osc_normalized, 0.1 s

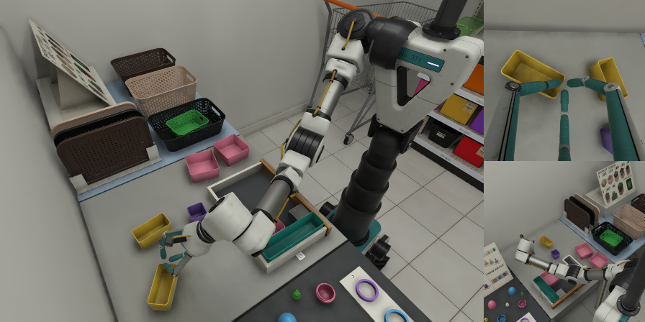R 795 -195 70, 40 -45 -80, -74 -68 1, 13, tips 0 -14 199, 11 6 198, -10 6 198. Base. Camera 901 223 829, -48 -52 -70, -73 68 0

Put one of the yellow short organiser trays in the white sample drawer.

[0.004, 0.002, -0.041, 0.000, 0.000, 0.000, 0.81, 0.000, -0.026, 0.007, 0.031, 0.019, 0.013, -0.032, 0.019, 0.013, 0.000, 0.000, 0.000]
